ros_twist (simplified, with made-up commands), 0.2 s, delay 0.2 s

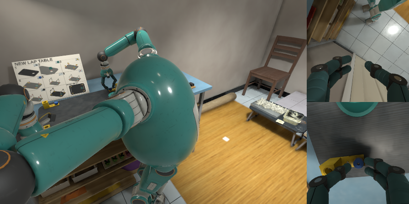R 379 -424 899, -6 -4 -100, 83 55 -7, 26, tips 0 -22 145, 12 21 147, -12 21 147. L 307 315 1016, 0 -1 -100, -94 34 -1, 27, tips 0 23 145, 12 -21 147, -12 -21 147. Base. Camera -116 626 1466, 13 -83 -54, -99 -15 -1

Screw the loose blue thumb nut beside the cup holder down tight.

right_twist: {linear: {x: 0.000, y: 0.000, z: 0.000}, angular: {x: 0.12, y: 0.12, z: 2.05}}
right_gripper: {position: 0.026}
right_thumb: {thumb_x: 0.000, thumb_y: 0.000, thumb_z: 0.000}
right_index: {index_x: 0.000, index_y: 0.000, index_z: 0.000}
right_middle: {middle_x: 0.000, middle_y: 0.000, middle_z: 0.000}
left_twist: {linear: {x: 0.000, y: 0.000, z: 0.000}, angular: {x: 0.00, y: 0.00, z: 0.00}}
left_gripper: {position: 0.027}
left_thumb: {thumb_x: 0.000, thumb_y: 0.000, thumb_z: 0.000}
left_index: {index_x: 0.000, index_y: 0.000, index_z: 0.000}
left_middle: {middle_x: 0.000, middle_y: 0.000, middle_z: 0.000}
cmd_vel: {linear: {x: 0.000, y: 0.000}, angular: {z: 0.00}}
